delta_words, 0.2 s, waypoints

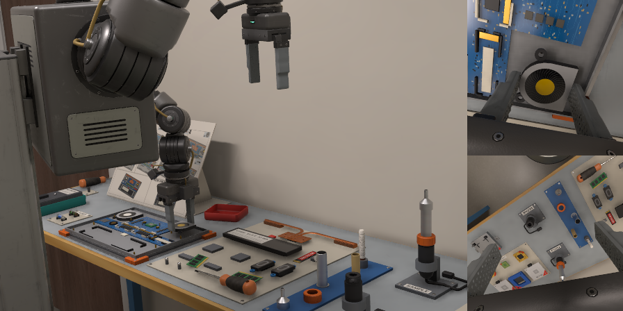R 53 165 1310, 0 100 0, -39 0 92, 110. L -183 613 1851, 0 100 0, 73 0 68, 57. Base. Camera 1457, -1 23 97, 100 6 0

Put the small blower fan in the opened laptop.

R right 1 L right 1 down 2 away 1 tipaway 0 close 4 B500500500
